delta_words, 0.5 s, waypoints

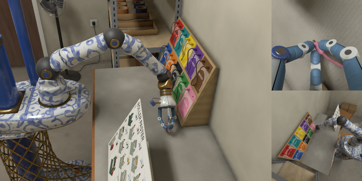R 156 908 997, 7 75 -66, -9 66 74, 9, tips 0 -14 147, 12 5 148, -10 3 148. Base. Camera 963, 0 57 82, 100 1 0

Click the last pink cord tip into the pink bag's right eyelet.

R right 27 up 54 away 22 tipaway 22 ccw 27 tipright 1 close 9t500501500i492499497m509500497 B500500500
